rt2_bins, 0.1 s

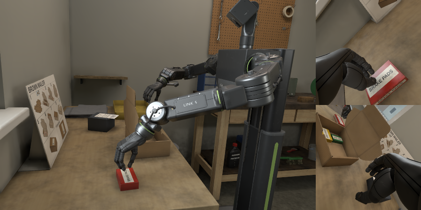R 459 -204 966, 27 7 -96, 72 64 25, 49, tips 12 9 104, 18 70 106, 3 70 105, -11 70 102, -23 72 92. L 637 329 863, 0 0 -100, -100 -3 0, 7, tips 13 -30 104, 18 -49 105, 3 -49 105, -10 -50 102, -23 -51 92. Base. Camera 700 1028 1221, -21 -95 -21, -98 21 5

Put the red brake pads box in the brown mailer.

0 128 128 128 128 128 128 101 128 128 128 128 128 128 128 128 128 128 128 128 128 128 128 128 128 127 128 128 129 220 128 125 128 128 131 128 128 131 128 128 131 128 128 131 128 128 128 128
